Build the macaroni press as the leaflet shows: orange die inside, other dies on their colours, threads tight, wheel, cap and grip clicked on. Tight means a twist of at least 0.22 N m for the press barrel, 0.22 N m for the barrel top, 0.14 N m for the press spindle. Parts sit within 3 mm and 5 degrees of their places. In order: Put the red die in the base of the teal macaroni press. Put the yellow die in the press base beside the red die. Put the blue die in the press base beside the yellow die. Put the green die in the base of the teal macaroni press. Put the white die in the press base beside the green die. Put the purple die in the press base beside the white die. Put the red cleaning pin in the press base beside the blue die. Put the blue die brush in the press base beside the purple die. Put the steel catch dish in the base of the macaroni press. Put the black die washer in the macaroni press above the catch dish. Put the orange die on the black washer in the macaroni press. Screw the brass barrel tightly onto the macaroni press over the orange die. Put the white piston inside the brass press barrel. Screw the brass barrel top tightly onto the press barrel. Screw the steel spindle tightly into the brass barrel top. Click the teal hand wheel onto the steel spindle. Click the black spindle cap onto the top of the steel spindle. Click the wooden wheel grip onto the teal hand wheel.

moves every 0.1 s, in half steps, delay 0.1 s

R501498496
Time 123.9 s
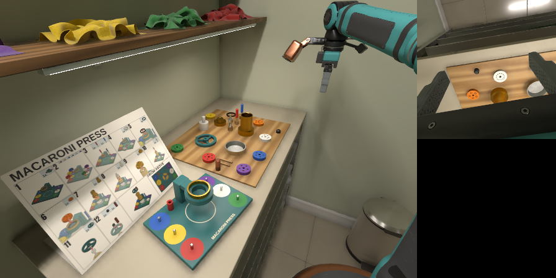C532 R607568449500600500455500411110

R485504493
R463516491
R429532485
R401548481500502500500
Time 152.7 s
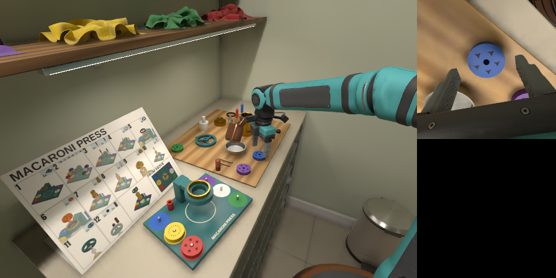C532 R549629432500600500534500406076

R501538498
R501534498
R501524498
hold
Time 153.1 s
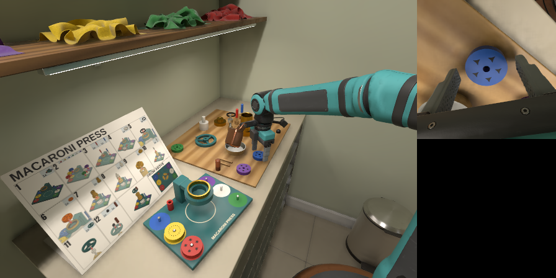C532 R549635432500600500534500406076

R501504498
hold
R501498498500498500460
R501498498500498500460
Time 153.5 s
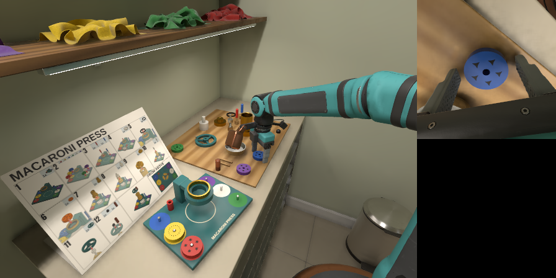C532 R549636432500600500534500406066

R501496498500500500460
R501496498500500500490
R501494498500500500490
R501484496502500501490
R501472496
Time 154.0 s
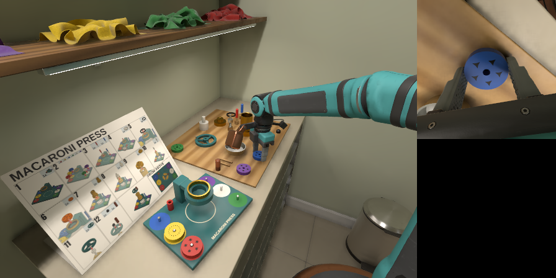C532 R549636432500600500534500406055

R501464496
R501464498500500500500
R501476498
hold
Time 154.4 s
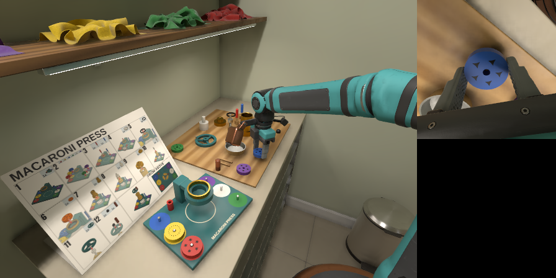C532 R549631432500600500534500406055

R501492498
hold
R501496498
hold
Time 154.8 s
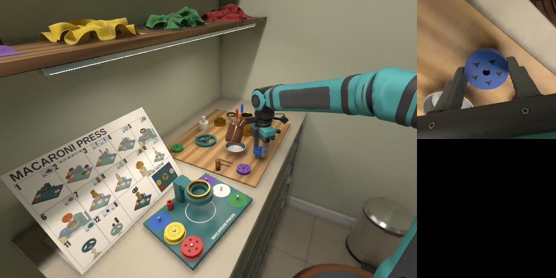C532 R549630432500600500534500406055

R494488492500498500500
R482470482500492500500
R463450464500484500500
R440440444500472500500
R420438426500464500500
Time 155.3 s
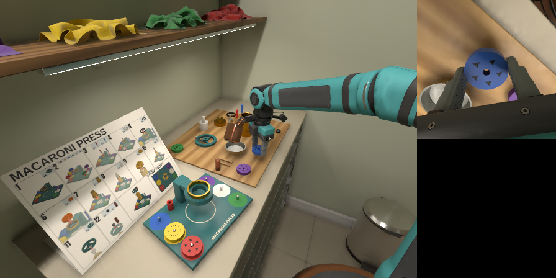C532 R545626429500600500539500408055

R407442415500458500500
R402448410499456502500
R398454409499454502500
R399456407498454501500
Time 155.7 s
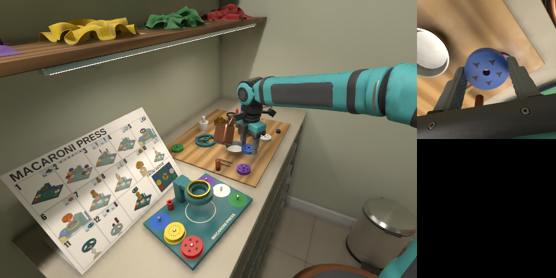C532 R530617416500600501559500419055

R397458406498454501500
R396460408498454501500
R397462406499454502500
R397464406499454502500
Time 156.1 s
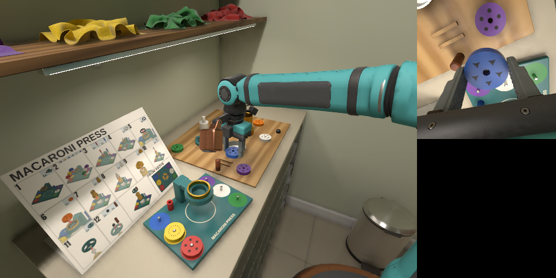C532 R514611402500600500578500437055

R397464406500454500500
R395468405498454499500
R395472405498452499500
R395480405498452501500
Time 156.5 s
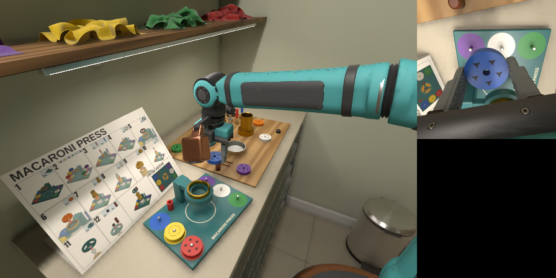C532 R497605387501600501591500459055

R393486405499452502500
R393496405499454502500
R393506405499454502500
R397524406498454501500
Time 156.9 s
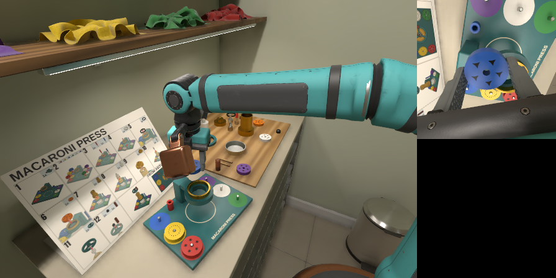C532 R480603372500600501599500484055

R401544412498456501500
R413568421498460501500
R428592434500468500500
R449604453499476502500
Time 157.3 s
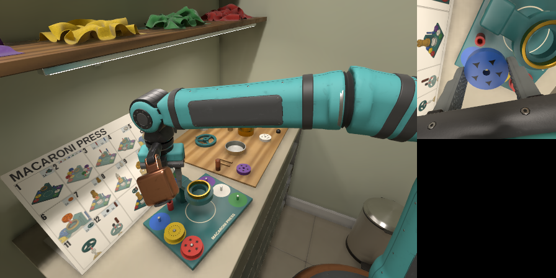C532 R464611358500600500600500508055

R469604470499484502500
R486588485
R494568494
R499552498
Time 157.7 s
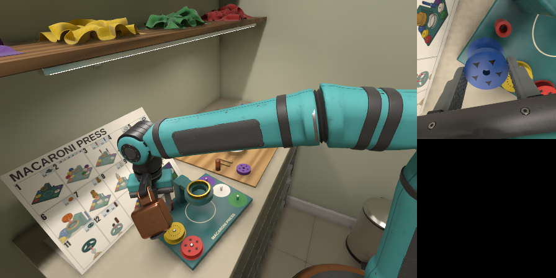C532 R458627353500600500599500517055

R501540498
R502530501
R502518501
R502506501
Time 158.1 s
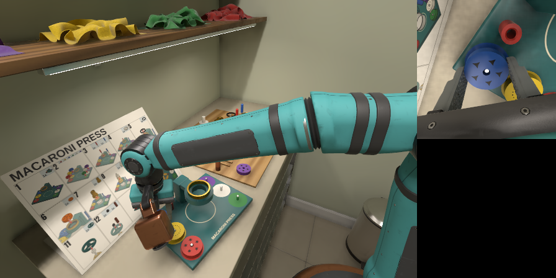C532 R458634353500600500598500517055

hold
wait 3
R504498501
hold
hold
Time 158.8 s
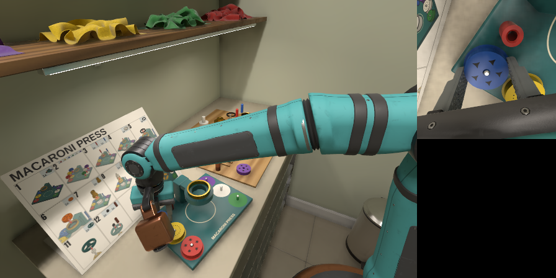C532 R458635353500600500598500517055

R502498501500500500511
hold
hold
R502498501
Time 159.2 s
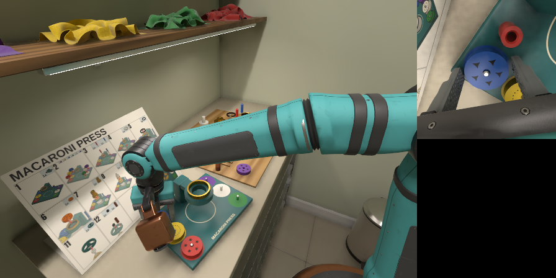C532 R458635353500600500598500517066

R502482501
R501456502
R502420509
R502388521500498500500
R503376545500496500500
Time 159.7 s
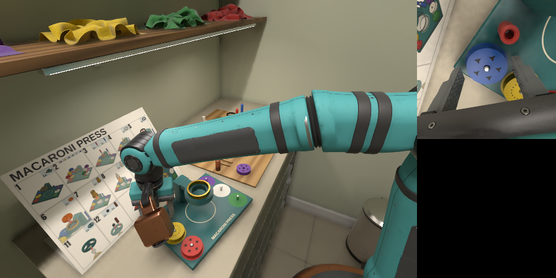C532 R458627354500600500598500517066

R505380575500492500500
R507400600500490500500
R512422621500486500500
R518444635501486498510
